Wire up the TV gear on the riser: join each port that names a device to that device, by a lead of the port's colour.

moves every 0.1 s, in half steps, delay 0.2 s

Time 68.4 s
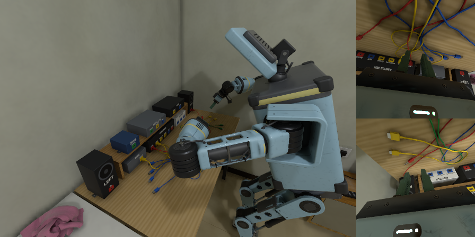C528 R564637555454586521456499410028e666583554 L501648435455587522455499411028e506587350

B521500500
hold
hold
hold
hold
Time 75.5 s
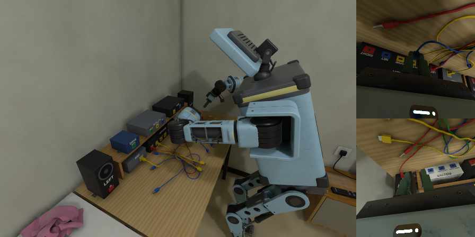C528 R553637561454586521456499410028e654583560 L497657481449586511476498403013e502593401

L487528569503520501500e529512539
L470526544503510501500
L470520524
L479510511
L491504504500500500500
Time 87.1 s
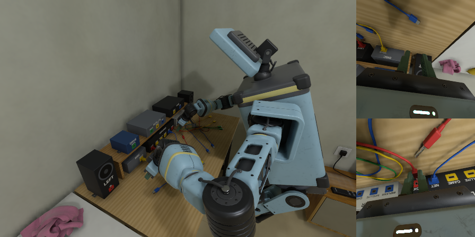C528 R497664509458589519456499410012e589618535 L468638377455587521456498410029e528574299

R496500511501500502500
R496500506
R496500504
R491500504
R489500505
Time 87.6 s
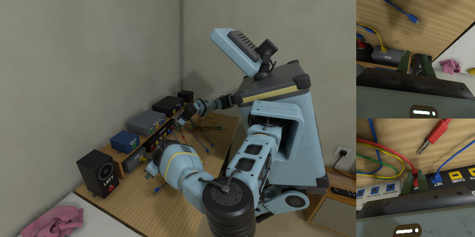C528 R496664512458588519456498410012e589618535 L468638377455587521456498410029e528574299

R489500505
R487500506
R484500508e488490499
R482502509
R487502506
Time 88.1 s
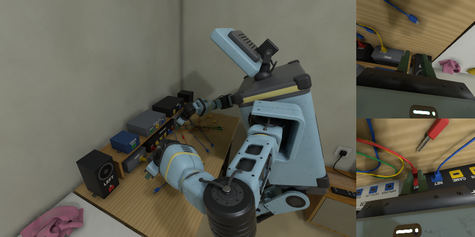C528 R495663513458589519456498410012e588617535 L468638377455587521456498410029e528574299

R488502508
R487502509
R485502510
R485502510
R483502511
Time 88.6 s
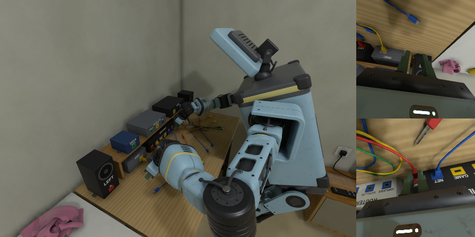C528 R492663514458589519456498410012e586616534 L468638377455587521456498410029e528574299

R479502512
R474502515
R470502517
R474500515
R478500513
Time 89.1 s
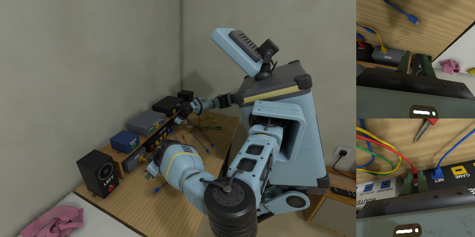C528 R490664515459589519456499410012e584615533 L469638377455587521456498410029e528574299

R479500512
hold
hold
R487500509
R492500506
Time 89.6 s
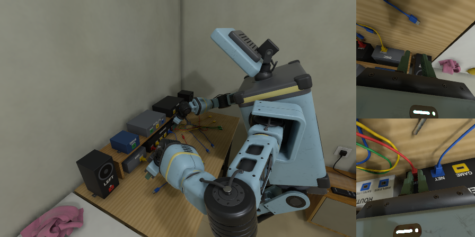C528 R489664516459589519456499410012e583615533 L469637377455587521456498410029e528574299

R497500504
R502500499
R504500498
hold
hold
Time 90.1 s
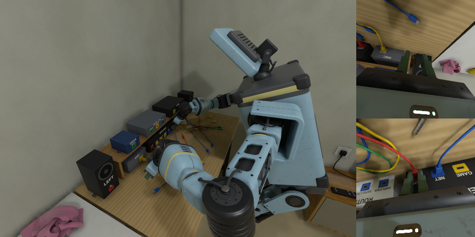C528 R489664516458589519456499410012e584615533 L468638377455587521456498410029e528574299

R500500500
hold
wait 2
R502500499500500500516
hold
hold
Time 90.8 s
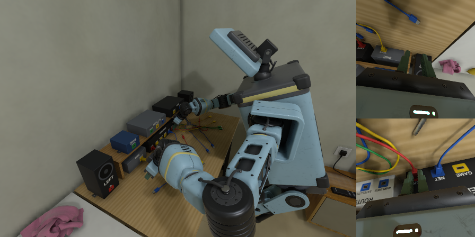C528 R489664516457588519456498410012e584615533 L468638377455587521456498410029e528574299

hold
R504496498
R513486494
R523470484500498500500
R537454466500492500500
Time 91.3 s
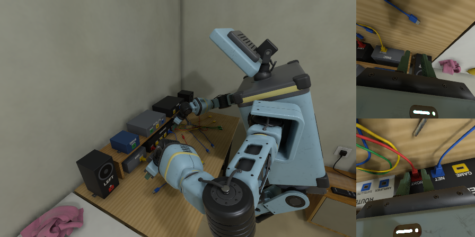C528 R489663516457588519456498410028e584615533 L468638377455587521456498410029e528574299

R547448446502478499500
R548460420502456499500
R543474407500436500507e517490521
R537488403500426500500e513490518
R531494406500424500500e507490510
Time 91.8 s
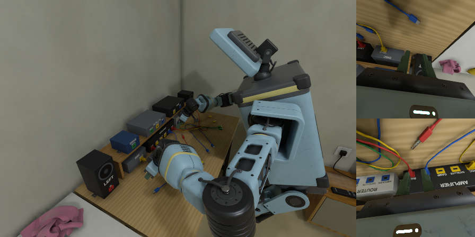C528 R499652503454588512473499404028e589614538 L468638377455587521456498410029e528574299

R530500412500424500500e501492506
R527500415498422501500
R527500420497422499500
R526496422498422501500
R524498423500424500500
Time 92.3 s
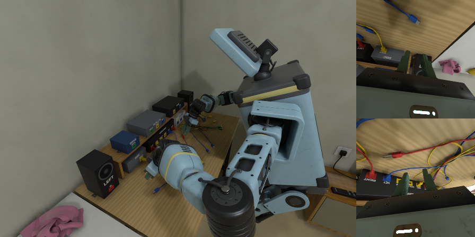C528 R509651479456588480542500409035e590612541 L468638377455587521456498410029e528574299

R524498423500424500500
R526498422498422501500
R527500424498422501500
R528498421497422499500
R529498419499424498500
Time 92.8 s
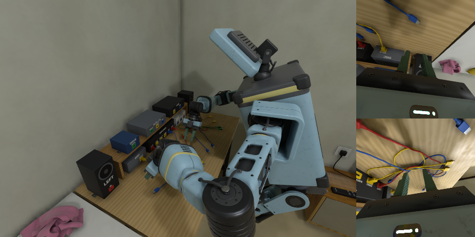C528 R516650457480587455592500460035e582610536 L468638377455587521456498410029e528574299

R530498412500424500500
R532502408498424501500
R532510408498430501500e446492413
R529520419500442500500e456494417
R521534443500458500500
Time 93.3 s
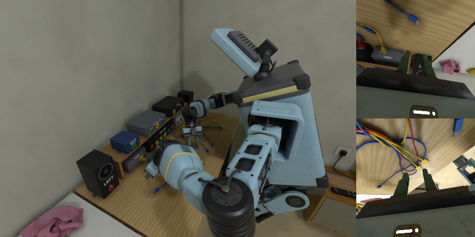C528 R524650434515586452595500531035e567609518 L468638377455587521456498410029e528574299

R513540467499472498500
R506534486
R501520497
R499510503501500502500
hold
